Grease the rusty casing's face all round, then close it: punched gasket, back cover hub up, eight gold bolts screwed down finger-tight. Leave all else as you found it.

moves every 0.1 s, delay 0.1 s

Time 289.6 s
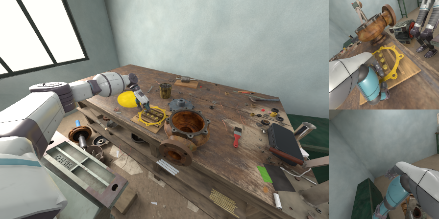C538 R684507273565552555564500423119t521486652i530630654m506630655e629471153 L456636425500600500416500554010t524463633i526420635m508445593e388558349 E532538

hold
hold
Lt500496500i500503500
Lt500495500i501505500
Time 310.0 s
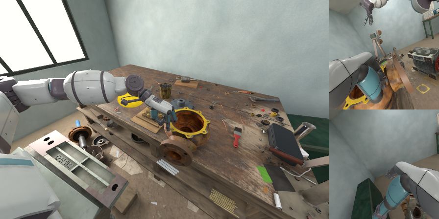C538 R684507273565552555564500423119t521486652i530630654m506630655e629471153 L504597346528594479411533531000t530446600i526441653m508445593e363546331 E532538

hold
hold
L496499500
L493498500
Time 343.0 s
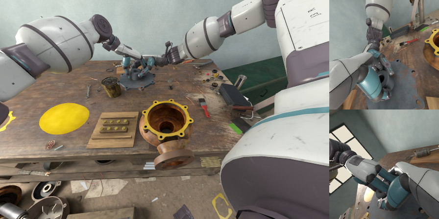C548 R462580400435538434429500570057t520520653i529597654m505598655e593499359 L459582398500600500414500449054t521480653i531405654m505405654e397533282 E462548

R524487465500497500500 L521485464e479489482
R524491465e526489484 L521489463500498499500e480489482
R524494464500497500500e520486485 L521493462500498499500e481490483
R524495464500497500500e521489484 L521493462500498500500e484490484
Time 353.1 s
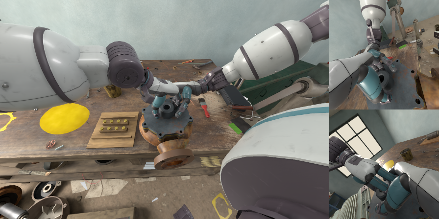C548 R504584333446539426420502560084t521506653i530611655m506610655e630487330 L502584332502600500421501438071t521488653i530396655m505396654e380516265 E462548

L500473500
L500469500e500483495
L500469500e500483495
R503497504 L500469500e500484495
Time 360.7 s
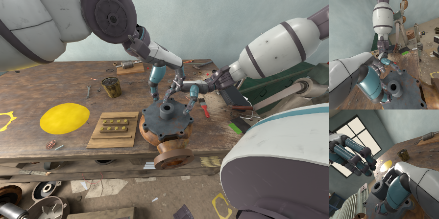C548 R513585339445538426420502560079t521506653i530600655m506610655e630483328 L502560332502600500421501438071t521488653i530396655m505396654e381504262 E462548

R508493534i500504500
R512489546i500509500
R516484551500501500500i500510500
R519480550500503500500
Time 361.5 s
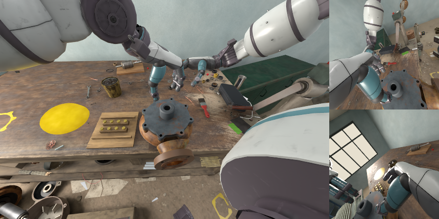C548 R528569372439539431426502567084t521506653i530610655m506610655e626474324 L502560332502600500421502438071t521488653i530396655m505396654e380504261 E462548

R531461530500510500500
R531462530500510500500
R531462531500510501500
R530462531500510501500
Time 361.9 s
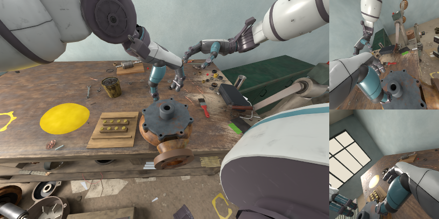C548 R540553385429539441436502577084t521506653i530610655m506610655e626465315 L502560332502600500421502438071t521488653i530396655m505396654e380504261 E462548

R530462531499510501500
R530462531499510500500
R530462531500510500500
R530462531500511500500
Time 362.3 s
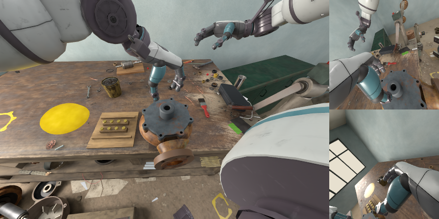C548 R552537398422539451448502585084t521506653i530610655m506610655e625459309 L502560332502600500421502438071t521488653i530396655m505396654e380504261 E462548

R531462531500511500500
R531461531500510500500
R530462531500510501500e492491496
R528464529500510501500e492492498
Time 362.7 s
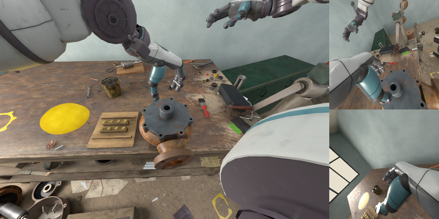C548 R564521411415539463461502592084t521506653i530610655m506610655e623455306 L502560332502600500421502438071t521488653i530396655m505396654e380504262 E462548

R522471524500508500500e494494498
R516478517500506500500
R508490509
R503497503
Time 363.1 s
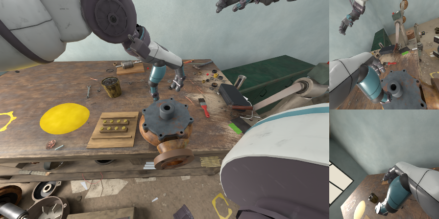C548 R572511419413539471469502595084t521506653i530610655m506610655e621453306 L502560332502600500421502438071t521488653i530396655m505396654e381504261 E462548

hold
hold
Lt501499500
Lt520489502i500488499m500495501
Lt552465494i502465493m500477502
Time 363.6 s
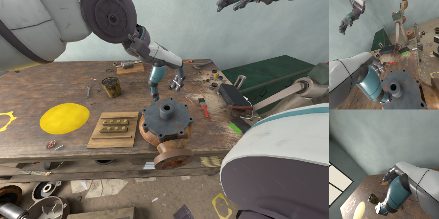C548 R572512419412538471469502595084t521506653i530610655m506610655e621453306 L502560332502600500421501438071t522487653i530396655m505396654e381504261 E462548

Lt566437474i505446481m500446495
Lt548417452i507441467m501429477
Lt499414443i505466478m501441471
Lt481443461i502486488
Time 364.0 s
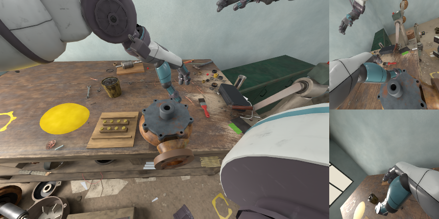C548 R572512419412538471469502595084t521506653i530610655m506610655e621453306 L502560332502600500421501438062t596414620i536333631m506331644e381504261 E462548

Lt486476483i501494494m500493494
Lt495499501i496508508m500509508
Lt498518512i489544529m499557526
Lt486534516i489586535m500611504
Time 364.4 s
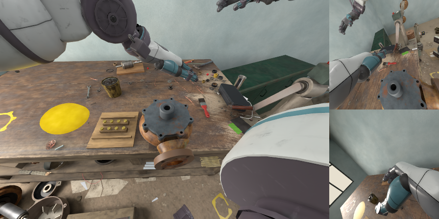C548 R572512419412538471469502595084t521506653i530610655m506610655e621453306 L502560332502600500421501438031t577377596i535331629m506320636e381504261 E462548

Lt471549509i494598519m502615458
Lt462552495i499566503m503571444
Lt469539492i500530496m502522462
Lt483519494m501504489
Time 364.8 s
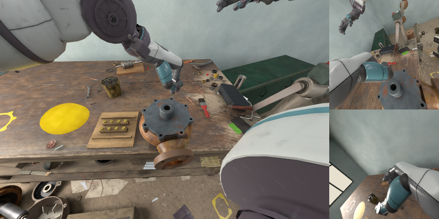C548 R572512419412538471469502595084t521506653i530610655m506610655e621453306 L502560331502600500421502438000t545431606i526434656m508444603e380504261 E462548

Lt489506494i500503499m501501493
L501501499t496501497m500500494
L504506492500502498500t498500496
L507513484501505495500t498500498
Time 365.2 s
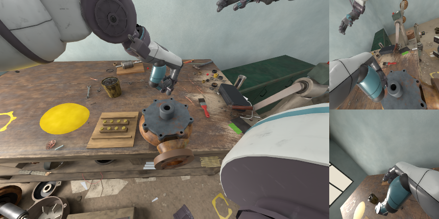C548 R572512419412538471469502595084t521506653i530610655m506610655e621453306 L502560331502600500421502438000t532446603i526439654m508446594e380505261 E462548

L512521473502509491500t499499498
L516527465503512489500t499499498e483540492
L518531460502513488500e484547492
L519532460502514487500e485550491
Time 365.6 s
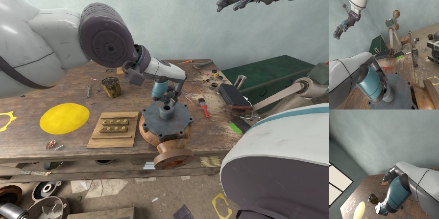C548 R572511419412538471469502595084t521506653i530610655m506610655e621453306 L508569320514599502415513449000t530447601i526440654m508446593e374519259 E462548

L519532461502514487500
L517531464502512488500
L513526473501509491500
L508521484501506494500
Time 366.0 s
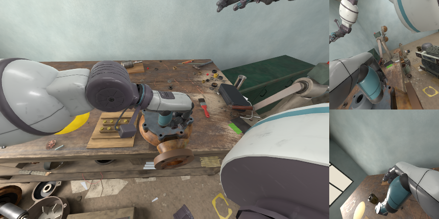C548 R572512419412538471469502595084t521506653i530610655m506610655e621453306 L516581305531595502411529465000t530446600i526440654m508446593e370540255 E462548

L504519492
L502518497
L501517500e501509500
L500515501e501507500
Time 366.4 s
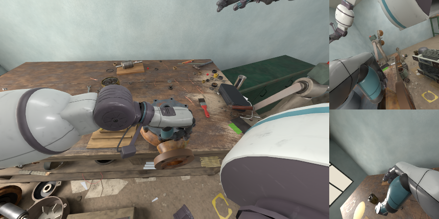C548 R572512419412538471469502595084t521506653i530610655m506610655e621453306 L518589302534594501411533469000t530446600i526440654m508446593e370547255 E462548

L499509501e501503500
hold
L500500500
hold
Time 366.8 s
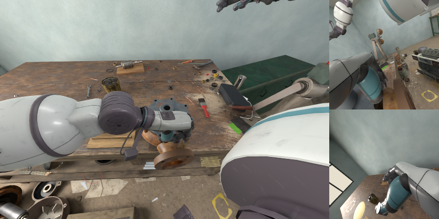C548 R572512419412538471469502595084t521506653i530610655m506610655e621453306 L517593302534594501411532469000t530446600i526440654m508446593e370548254 E462548

hold
L500500501
L500500502
L499500502
L499500502
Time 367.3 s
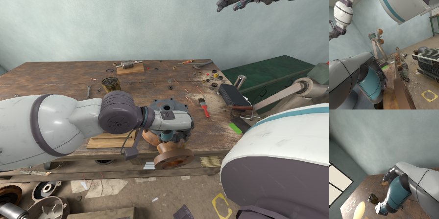C548 R572512419412538471469502595084t521506653i530610655m506610655e621453306 L517593303534594501411532469000t530446600i526440654m508446593e370548255 E462548

L499500503
L500500503
L500500503
L500500503
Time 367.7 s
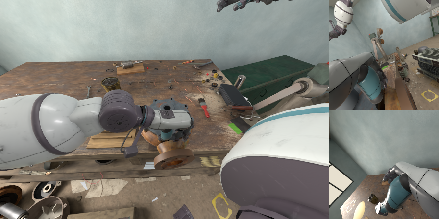C548 R572512419412538471469502595084t521506653i530610655m506610655e621453306 L517593304534594501411532469000t530446600i526440654m508446593e371548255 E462548

hold
L499500502
L499500503
L499500503
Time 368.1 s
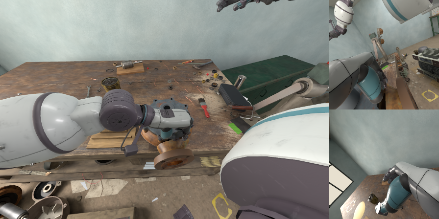C548 R572512419412538471469502595084t521506653i530610655m506610655e621453306 L517593305534594501411532469000t530446600i526440654m508446593e371548255 E462548

L500500503
L500500503
hold
L500500500
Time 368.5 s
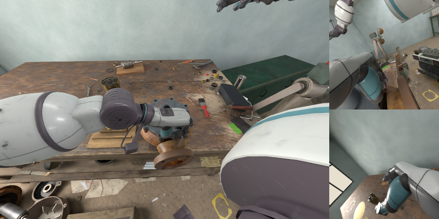C548 R572512419412538471469502595084t521506653i530610655m506610655e621453306 L517593306534594501411532469000t530446600i526441653m508446593e371548255 E462548

hold
hold
hold
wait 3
L499500501
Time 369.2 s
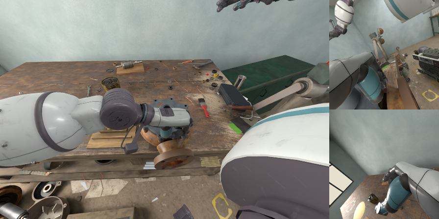C548 R572512419412538471469502595084t521506653i530610655m506610655e621453306 L517593305534594501411532469000t530446600i526441653m508446593e371548255 E462548

L499500502i500499500
L500500503
hold
Li499497501
hold
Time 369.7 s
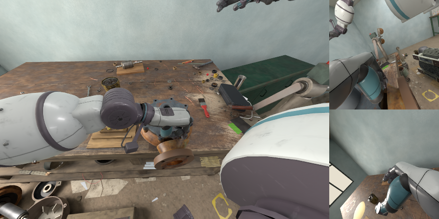C548 R572512419412538471469502595084t521506653i530610655m506610655e621453306 L517593306534594501411532469000t530447600i526441653m508446593e371548256 E462548

L499500500i499497501
L500500499
hold
hold
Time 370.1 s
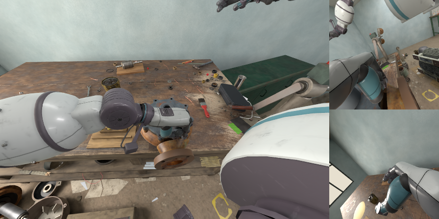C548 R572512419412538471469502595084t521506653i530610655m506610655e621453306 L517593305534594501411532469000t530446600i526440654m508446593e371548255 E462548

hold
hold
L499500501
L498500503i500500499
Li500501500
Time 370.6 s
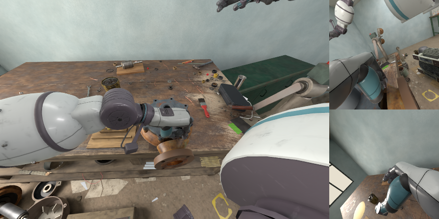C548 R572512419412538471469502595084t521506653i530610655m506610655e621453306 L517593306534594501411532469000t530446600i526439654m508446593e371549255 E462548

L499500503i500501499
Li499496501
Li500498501
L499500501i499495502
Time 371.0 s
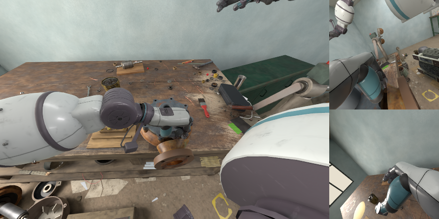C548 R572512419412538471469502595084t521506653i530610655m506610655e621453306 L517593306534594501411532469000t530446600i526439654m508446593e371549255 E462548

L500500499i499497501
L501500499i500503499
Li500503499
Li500503499
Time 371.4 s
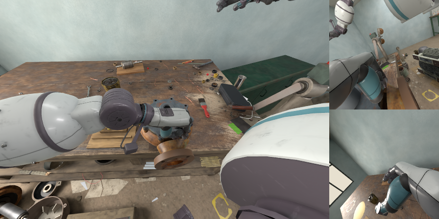C548 R572512419412538471469502595084t521506653i530610655m506610655e621453306 L517593305534594501411532469000t530446600i526440654m508446593e371549255 E462548

Li500503499
hold
L499500501
L498500502i500501500
L498500503
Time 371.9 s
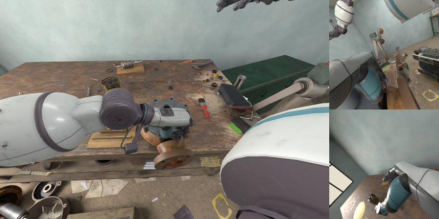C548 R572512419412538471469502595084t521506653i530610655m506610655e621453306 L517593306534594501411532469000t530446600i526441653m508446593e371549255 E462548

L498500504
hold
L498500503500500500500
L499500502
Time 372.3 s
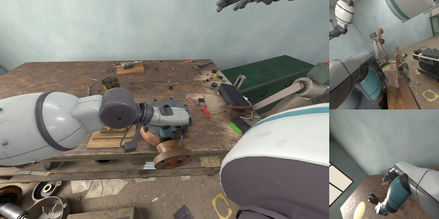C548 R572512419412538471469502595084t521506653i530610655m506610655e621453306 L516593306534594501411532469000t530446600i526441653m508446593e371549255 E462548

L500500500
L501500499500500500500
Li499500500
Li499500500
Li500499500
